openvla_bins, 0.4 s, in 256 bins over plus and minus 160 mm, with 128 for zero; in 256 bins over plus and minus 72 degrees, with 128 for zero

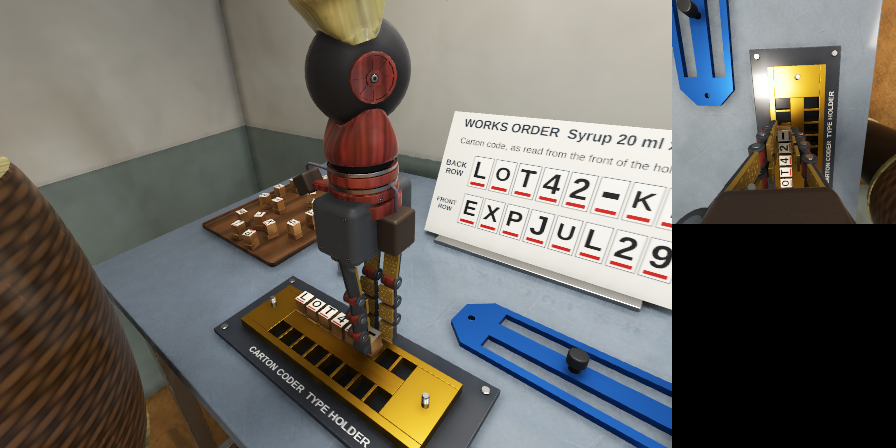R 40 121 424, 8 87 49, -68 41 -61, 19. Base. Camera 370, -9 -87 -49

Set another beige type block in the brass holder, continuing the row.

128 132 130 128 128 128 22 128 128 128
